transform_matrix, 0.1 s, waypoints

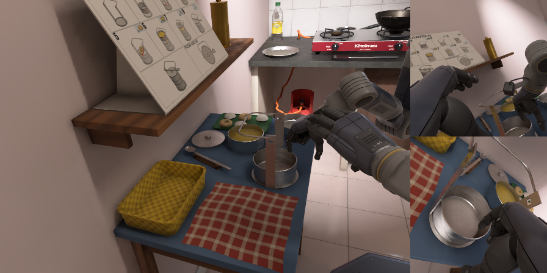R 377 2 95, -1 -3 -100, 97 -25 0, 44, tips 15 6 124, 15 87 125, 7 44 74, -10 40 66, -21 39 60. L 294 213 271, 35 -69 -64, -59 37 -72, 96, tips 15 12 123, 21 -106 124, 4 -106 125, -13 -107 122, -28 -104 102. Base. Camera 316 755 590, 39 -78 -50, -92 -39 -10
right matrix: 0.252 0.968 -0.006 0.377 0.967 -0.252 -0.033 0.002 -0.033 0.002 -0.999 0.095; gripper: 0.044; thumb: 0.015 0.006 0.124; index: 0.015 0.087 0.125; middle: 0.007 0.044 0.074; ring: -0.010 0.040 0.066; little: -0.021 0.039 0.060
left matrix: -0.731 -0.589 0.345 0.294 -0.623 0.368 -0.691 0.213 0.280 -0.720 -0.635 0.271; gripper: 0.096; thumb: 0.015 0.012 0.123; index: 0.021 -0.106 0.124; middle: 0.004 -0.106 0.125; ring: -0.013 -0.107 0.122; little: -0.028 -0.104 0.102
base: 0.000 0.000 0.000

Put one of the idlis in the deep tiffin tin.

right matrix: 0.348 0.937 -0.022 0.373 0.936 -0.348 -0.056 -0.046 -0.060 -0.001 -0.998 0.100; gripper: 0.042; thumb: 0.015 0.007 0.124; index: 0.015 0.086 0.125; middle: 0.006 0.044 0.074; little: -0.020 0.039 0.060
left matrix: -0.731 -0.588 0.346 0.294 -0.623 0.369 -0.690 0.213 0.278 -0.720 -0.636 0.272
